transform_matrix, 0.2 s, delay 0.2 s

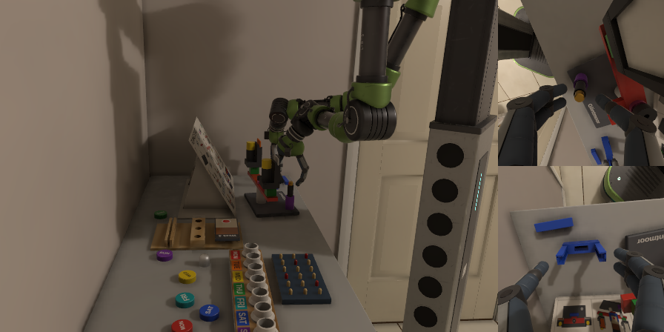R 571 -157 94, 0 0 -100, -67 75 0, 97, tips 0 -58 146, 12 56 147, -12 56 147. L 378 49 119, -3 -1 -100, 95 31 -3, 42, tips 0 30 145, 12 -29 146, -12 -29 147. Base. Camera -334 1276 578, 56 -78 -28, -81 -59 2
right matrix: -0.746 -0.666 -0.002 0.571 -0.666 0.746 -0.001 -0.157 0.002 0.000 -1.000 0.094; gripper: 0.097; thumb: 0.000 -0.058 0.146; index: 0.012 0.056 0.147; middle: -0.012 0.056 0.147
left matrix: -0.314 0.949 -0.029 0.378 0.949 0.314 -0.014 0.049 -0.005 -0.032 -0.999 0.119; gripper: 0.042; thumb: 0.000 0.030 0.145; index: 0.012 -0.029 0.146; middle: -0.012 -0.029 0.147
base: 0.000 0.000 0.000

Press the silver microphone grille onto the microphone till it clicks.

right matrix: -0.746 -0.666 -0.001 0.570 -0.666 0.746 -0.001 -0.157 0.002 0.000 -1.000 0.094; middle: -0.012 0.057 0.147
left matrix: -0.358 0.933 -0.034 0.377 0.934 0.358 -0.012 0.065 0.001 -0.036 -0.999 0.213; thumb: 0.000 0.029 0.145
